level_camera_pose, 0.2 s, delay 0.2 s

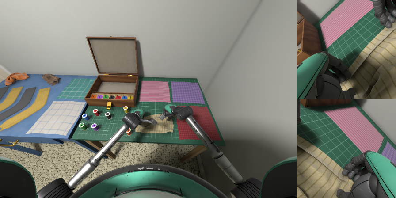R 124 597 348, -3 100 -1, -25 0 97, 31, tips 15 24 124, 21 69 126, 4 71 125, -12 69 121, -28 72 110. L -47 596 312, 2 100 0, -11 0 -99, 21, tips 15 -29 124, 21 -65 125, 4 -65 125, -13 -64 122, -28 -65 110. Base. Head 0 48. Camera 612, 0 76 65, 100 0 0
R531649337497600499475500597031t500500500i500500500m500500500r500500500l500500500 L488649328502600500489500401021t500500500i500500500m500500500r500500500l500500500 B500500500 E500500

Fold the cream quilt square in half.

R531650336497600499475501597022t500505500i500491500r500492500l500492500 L488650327502600499489500401015t500495501i500506500m500499500r500508500l500509500
